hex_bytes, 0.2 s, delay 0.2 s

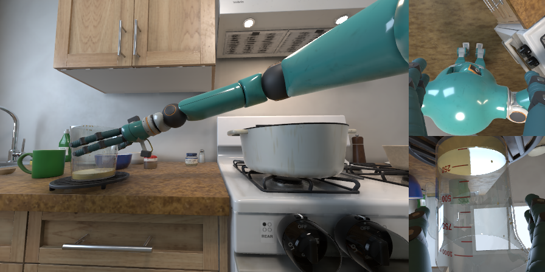R -302 6 407, -92 40 4, -5 -1 -100, 126, tips 0 -74 146, 12 72 148, -12 74 147. L -99 -295 93, 0 100 0, 74 0 67, 126, tips 0 75 145, 12 -74 147, -12 -74 147. Camera 108, 0 -7 100, 100 0 0

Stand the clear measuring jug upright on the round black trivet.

7967FE5F4800800800000800800800800800800800800800800800800800800800000800800800800800800800800800
